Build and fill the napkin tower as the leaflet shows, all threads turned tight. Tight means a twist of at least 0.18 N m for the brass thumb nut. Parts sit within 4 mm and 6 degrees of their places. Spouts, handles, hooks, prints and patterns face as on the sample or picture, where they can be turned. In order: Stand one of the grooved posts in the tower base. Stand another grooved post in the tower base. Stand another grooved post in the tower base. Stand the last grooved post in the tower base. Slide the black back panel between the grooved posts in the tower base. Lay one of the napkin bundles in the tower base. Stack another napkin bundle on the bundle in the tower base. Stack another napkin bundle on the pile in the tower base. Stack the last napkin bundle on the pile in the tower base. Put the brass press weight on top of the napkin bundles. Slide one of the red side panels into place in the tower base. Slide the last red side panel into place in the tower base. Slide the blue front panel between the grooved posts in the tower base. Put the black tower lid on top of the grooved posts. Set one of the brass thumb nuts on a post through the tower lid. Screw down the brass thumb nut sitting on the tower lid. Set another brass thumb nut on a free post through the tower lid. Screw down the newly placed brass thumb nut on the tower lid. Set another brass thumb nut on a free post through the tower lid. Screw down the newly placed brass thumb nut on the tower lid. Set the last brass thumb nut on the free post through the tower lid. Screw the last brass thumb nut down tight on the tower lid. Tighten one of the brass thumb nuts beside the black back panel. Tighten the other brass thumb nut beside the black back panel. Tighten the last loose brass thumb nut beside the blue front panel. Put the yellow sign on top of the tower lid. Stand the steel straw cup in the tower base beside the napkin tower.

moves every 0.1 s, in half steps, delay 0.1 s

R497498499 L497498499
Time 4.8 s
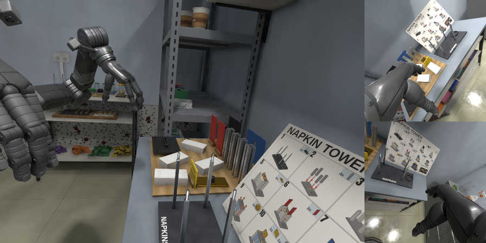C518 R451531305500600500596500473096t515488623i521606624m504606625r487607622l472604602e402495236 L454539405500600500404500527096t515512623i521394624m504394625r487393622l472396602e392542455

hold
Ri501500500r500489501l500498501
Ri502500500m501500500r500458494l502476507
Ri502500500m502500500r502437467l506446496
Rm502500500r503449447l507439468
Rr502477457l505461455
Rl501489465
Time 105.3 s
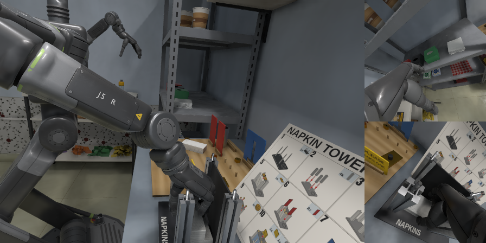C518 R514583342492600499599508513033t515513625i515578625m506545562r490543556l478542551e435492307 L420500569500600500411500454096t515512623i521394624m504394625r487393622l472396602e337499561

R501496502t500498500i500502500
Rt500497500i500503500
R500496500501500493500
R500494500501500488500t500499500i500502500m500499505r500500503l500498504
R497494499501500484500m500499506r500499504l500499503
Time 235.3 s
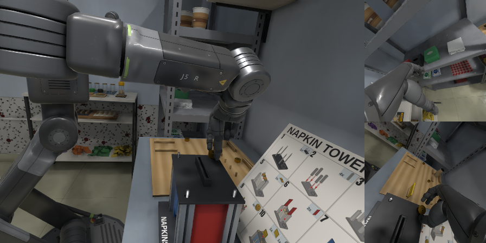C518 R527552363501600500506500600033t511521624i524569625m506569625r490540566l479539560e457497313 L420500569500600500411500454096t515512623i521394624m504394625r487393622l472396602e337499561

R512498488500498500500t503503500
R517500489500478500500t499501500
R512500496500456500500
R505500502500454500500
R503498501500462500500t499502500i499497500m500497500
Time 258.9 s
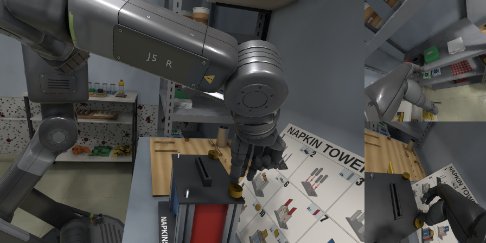C518 R537552333500600501560500580025t522529623i524569625m506569625r490540566l479539559e452486313 L420500570500600500411500453096t515512623i521394624m504394625r487393622l472396602e337499561

R494502470t491494501
R483502475t493491502
R476502483t497488502
R471500495t501486503
R470500506t505488502
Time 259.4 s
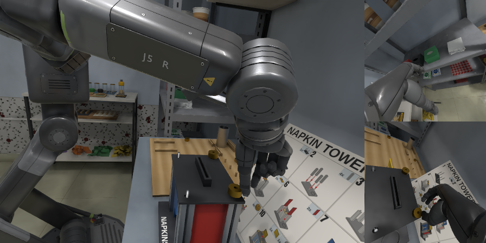C518 R536552327500600500560500580027t507528623i524569625m506569625r490540566l479539559e449484312 L420500569500600500411500454096t515512623i521394624m504394625r487393622l472396602e337499561

R470498512t508493502
R480498505t508499501
R496498487t505503500
R505500479t502505499
Rt500505499
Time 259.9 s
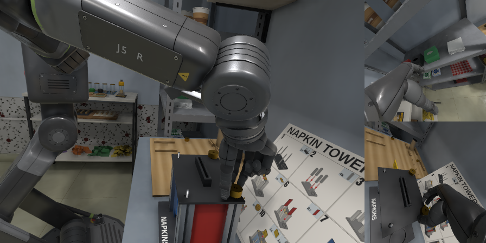C518 R531552326500600500560500580035t516520625i524569625m506569625r490540566l479539559e446483311 L420500569500600500411500454096t515512623i521394624m504394625r487393622l472396602e337499561

Rt499504499
hold
hold
R511498504
R516498505
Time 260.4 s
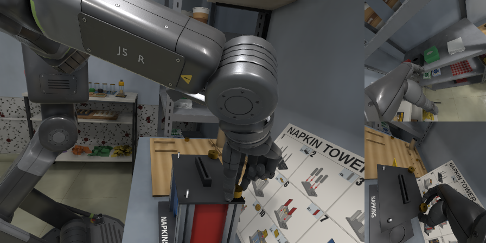C518 R531552325500600500560500580030t515524624i524569625m506569625r490540566l479539559e447483311 L420500569500600500411500453096t515512623i521394624m504394625r487393622l472396602e337499561

R507500519
R491500531
R491498536t501502500
R501498538t503505500
R516498532t503507500
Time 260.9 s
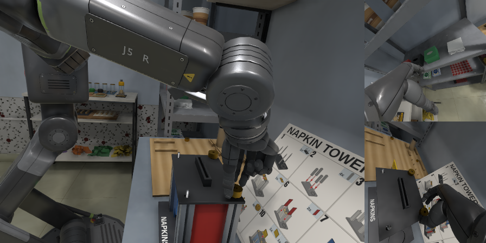C518 R531552330500600500560500580035t514519625i524569625m506569625r490540566l479539559e447482312 L420500569500600500411500454096t515512623i521394624m504394625r487393622l472396602e337499561

R526500525t501509499
R532500511t499510499
R534498497t497508499
R528500484t495504499
R520500477t495500500
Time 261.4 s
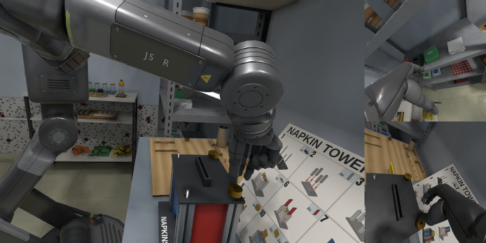C518 R538552334500600500560500580025t517529624i524569625m506569625r490540566l479539559e452486313 L420500570500600500412500453096t515512623i521394624m504394625r487393622l472396602e337499561

R506500472t498497500
R497498472t498494501
R487500478t500494501
R476500483t500491501e484476499
R471500495t502491501e477472498
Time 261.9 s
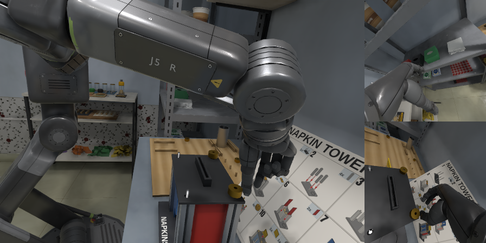C518 R538552327500600500560500580024t513530623i524569625m506569625r490540566l479539559e451485312 L420500569500600500411500453096t515512623i521394624m504394625r487393622l472396602e337499561

R469498504t503491501
R473498518t505495501
R482498527t505499501
R494498532t501503500
R507498532t500504500
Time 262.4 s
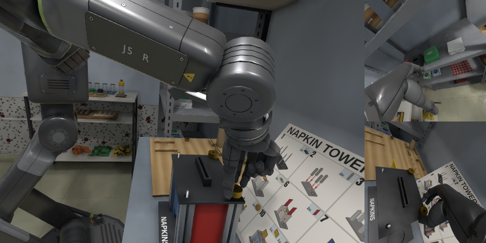C518 R531552329500600500560500580034t516520625i524569625m506569625r490540566l479539559e447481312 L420500569500600500411500454096t515512623i521394624m504394625r487393622l472396602e337499561

R517500525t499504499
R525500519t498506499
R530498507
R534498497t495506499
R530500483
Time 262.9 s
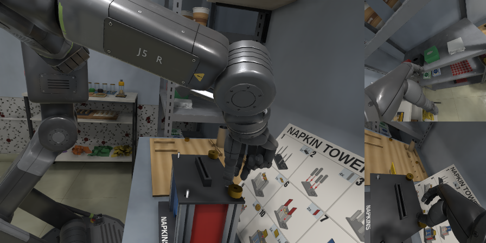C518 R535552334500600500560500580030t520524624i524569625m506569625r490540566l479539559e450483312 L420500569500600500411500454096t515512623i521394624m504394625r487393622l472396602e337499561

R521502474t493500500
R508502471
R497498470t497496501
R486498476t499495501
R477498485t500495501
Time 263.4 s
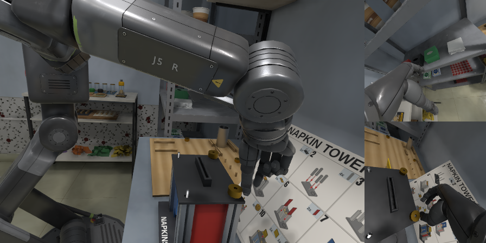C518 R538552328500600500560500580026t512528624i524569625m506569625r490540566l479539559e452486313 L420500569500600500411500453096t515512623i521394624m504394625r487393622l472396602e337499561

R474498497t502496500
R472498507t503497500
R473498513t504499500
R478498515t504501500
R493498499t504502500
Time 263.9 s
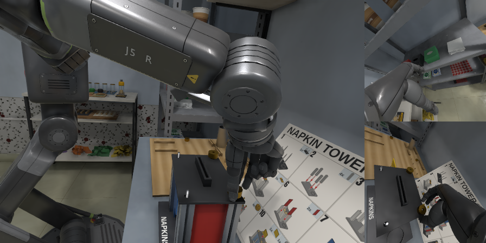C518 R532552327500600500560500580033t513521624i524569625m506569625r490540566l479539559e447482312 L420500569500600500411500454096t515512623i521394624m504394625r487393622l472396602e337499561

R505500482500496500500t501502500
R507500483500478500500
R505500493500458500500
R504498500498454501500
R502498504498464501500
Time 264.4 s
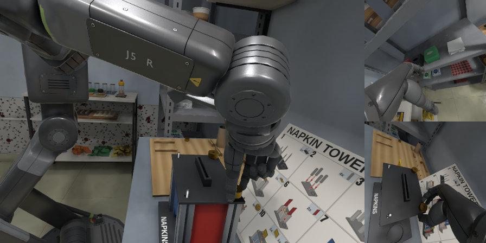C518 R531552325500600500548500588030t515524624i524569625m506569625r490540566l479539559e450485312 L420500569500600500411500453096t515512623i521394624m504394625r487393622l472396602e337499561

R499498503500480500500
Re504516498
R501498502
Re498520496
Re498520496
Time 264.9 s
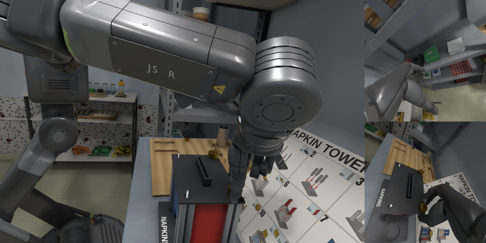C518 R531552325500600500532499595030t515524624i524569625m506569625r490540566l479539559e453491312 L420500569500600500411500454096t515512623i521394624m504394625r487393622l472396602e337499561

Re498520496
Re498520496
R501500502498490501500t500505500i500495500m500495500
R501500502498468501500
R502500504500460500500t500505500i500494500m500495500
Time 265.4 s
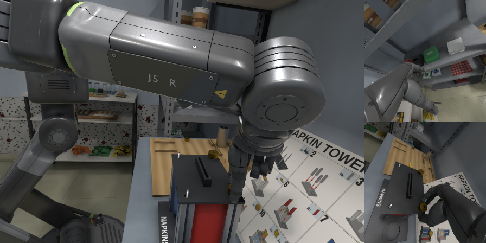C518 R531552325500600500527500596025t515526624i524567626m506567625r490540566l479539559e455496313 L420500569500600500411500453096t515512623i521394624m504394625r487393622l472396602e337499561

R504498503500474500500t500504500i500499500m500499500
Rt500504500
Rt500508497i499494498m500496498r500500499
R501498502500512500500t501518494i498488496m500490496r500500497l500500498
R501498502500534500500t502519493i498487496m500489496
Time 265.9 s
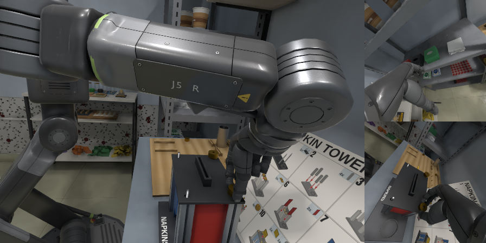C518 R532552325500600500512500599019t515531624i524565625m506564625r490540565l479539559e458497314 L420500569500600500411500454096t515512623i521394624m504394625r487393622l472396602e337499561

R501498502500562500500t502517495i499489497m500491497r500500497l501500497
R500498500500588500500t502518494i499489497r500500497
R498498501500602500500t502520493i498487496m499491496l501501497
R498498501500602500500t503523491i497486495m499489495r500500497
R501498502500596500500t504525490i497485495m499488495r500500497l500500498e446440500
